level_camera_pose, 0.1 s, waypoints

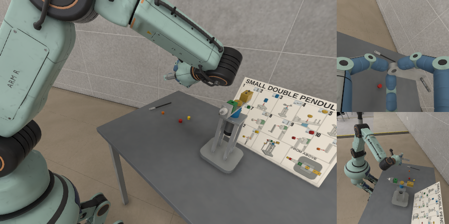R 30 215 588, -44 39 81, 85 -10 51, 19, tips 0 -17 131, 16 7 132, -17 6 132. Base. Camera 529, 2 56 83, 100 -4 0
R507554397456539581585490551019t500500500i500500500m500500500 B500500500

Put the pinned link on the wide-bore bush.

R508554390462531587592505538005i491498494m510500495
